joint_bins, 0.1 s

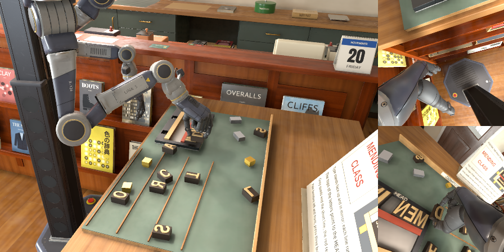R joints 52 21 -76 107 -3 -82 39, 478 -166 79, 2 0 -100, 98 -20 2, 23, tips 15 20 124, 15 72 125, 6 43 65, -9 41 58, -21 40 53. L joints 20 -42 -15 125 -1 -80 1, 164 126 -9, -52 -22 -82, -84 -4 54, 96, tips 15 12 123, 21 -106 124, 4 -106 125, -13 -107 122, -28 -104 102. Torso joints 671. Base. Camera 491 -1079 645, -4 86 -51, 100 6 3

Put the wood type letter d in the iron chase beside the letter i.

106 134 131 124 125 121 145 21 128 128 128 128 128 128 128 129 127 127 129 128 128 128 128 128 128 128 129 128 127 128 255 128 128 128 128 128 128 128 128 128 128 128 128 128 128 128 127 128 128 128
